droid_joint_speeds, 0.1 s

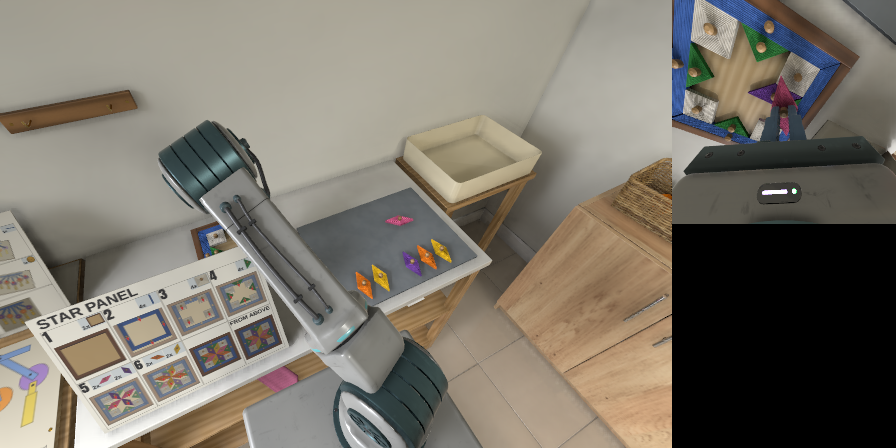R joints -26 52 -21 93 27 40 47, 604 107 75, 0 0 -100, -82 -57 0, 11. Torso joints 569. Base. Camera -6 117 798, 60 -28 -75, -43 -90 0

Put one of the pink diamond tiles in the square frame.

[-0.23, 0.33, -0.13, -0.65, 0.12, 0.36, 0.79, 1.00, 0.000, 0.000, 0.000, 0.00]
